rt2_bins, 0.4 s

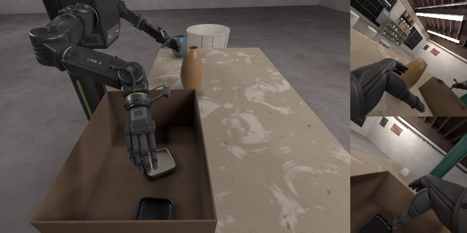R 458 -771 234, 16 -39 -91, 20 -89 41, 81, tips 13 -11 103, 17 86 105, 3 89 106, -11 90 102, -23 88 86. L 421 72 215, -11 -99 -9, -99 11 2, 81, tips 13 10 103, 18 -89 104, 3 -89 105, -11 -90 102, -24 -88 86. Camera 543 -1051 572, -8 78 -62, 100 7 -4

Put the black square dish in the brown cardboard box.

0 129 127 131 128 128 128 0 128 128 128 128 128 128 128 128 128 128 128 128 128 128 128 128 128 128 128 128 128 0 128 128 128 128 128 128 128 128 128 128 128 128 128 128 128
